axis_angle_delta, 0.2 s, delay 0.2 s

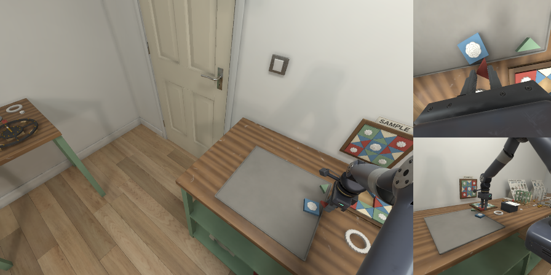R 577 51 64, -1 1 -100, 99 11 0, 27. Base. Camera 4 207 771, 55 46 -70, 65 -76 0

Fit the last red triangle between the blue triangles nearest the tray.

position: 7.4 -3.5 0.0; rotation: -0.01 -0.02 -1.00 39.5; gripper: 2.2
base: 0.0 0.0 0.0
